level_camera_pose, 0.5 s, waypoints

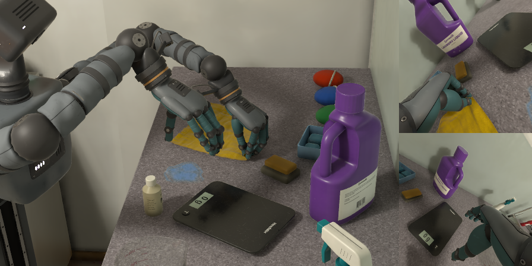R -44 670 1127, 1 100 -1, 92 -1 -40, 91, tips 15 -6 124, 21 99 126, 4 100 125, -12 100 122, -28 100 105. L 79 857 1372, 0 100 0, -81 0 59, 0, tips 14 -39 126, 21 -52 126, 4 -50 125, -13 -50 122, -28 -51 110. Camera 879, -2 50 86, 100 5 0
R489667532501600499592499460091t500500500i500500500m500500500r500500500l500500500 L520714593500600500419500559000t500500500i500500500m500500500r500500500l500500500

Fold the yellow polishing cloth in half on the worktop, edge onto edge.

R489668532502600499592498461047t500524500i500478500m500477500r500477500l501478505 L520711593500600500419500559020t501510499i500487499m500487501r500486500l501486500
